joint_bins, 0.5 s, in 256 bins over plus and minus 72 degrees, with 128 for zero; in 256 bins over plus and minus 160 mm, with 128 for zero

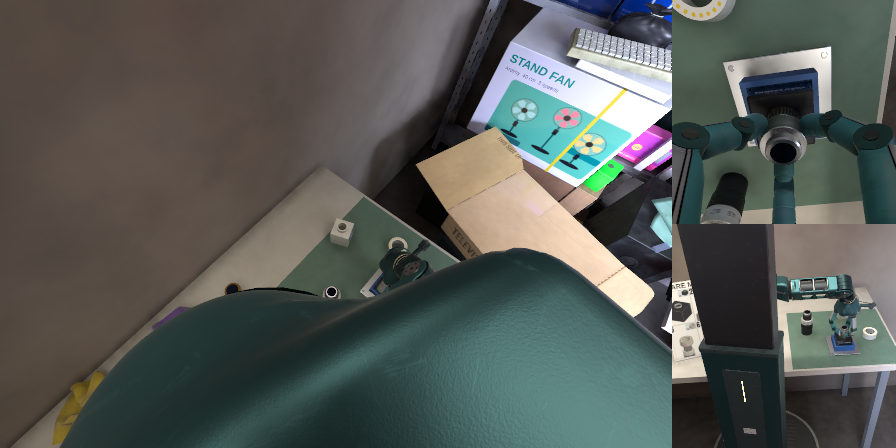R joints 82 -1 94 34 -72 120, 187 -318 81, 0 1 -100, -90 44 1, 32, tips 0 -25 151, 21 12 151, -21 12 152. Torso joints 839. Base. Camera 81 -40 915, 37 -28 -89, -61 -79 0

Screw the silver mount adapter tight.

119 123 134 98 151 185 56 128 118 132 140 135 134 115 136 135 128 128 128 128
